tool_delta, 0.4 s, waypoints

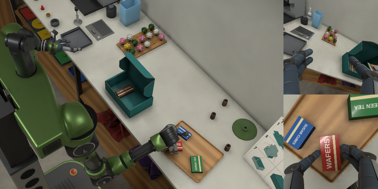R 252 1651 867, 24 97 0, 1 0 -100, 53, tips 0 -35 145, 12 35 147, -12 35 147. L -289 1453 1336, 75 46 47, 65 -35 -68, 92, tips 0 55 145, 12 -54 147, -12 -54 146. Base. Camera 1679, 4 81 58, 100 -5 0

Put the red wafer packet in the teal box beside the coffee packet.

R500500499500500500479t500507499i500494499m500494500 L500500500500500500501t500500500i500500500m500500500 B500500500
